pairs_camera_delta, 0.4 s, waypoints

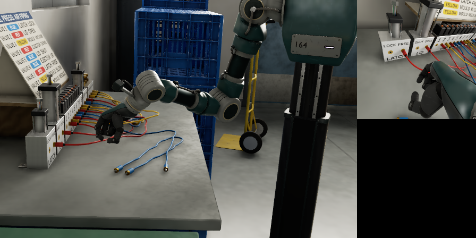R -219 72 1222, -27 96 -2, -74 -19 65, 12, tips 17 28 107, 17 66 108, 6 44 73, -10 40 62, -22 39 58. Base. Camera 492, 5 -96 -28

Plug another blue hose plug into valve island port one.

position x=+55 y=+31 z=-1 rotation rx=-1.3 ry=-22.7 rz=-3.1 grip=+1 thumb thumb_x=+1 thumb_y=+0 thumb_z=+0 index index_x=+0 index_y=+0 index_z=+0 middle middle_x=+0 middle_y=+0 middle_z=+2 ring ring_x=+0 ring_y=+0 ring_z=+3 little little_x=+1 little_y=+0 little_z=+2 | base forward=+0 left=+0 turn_left=+0.0
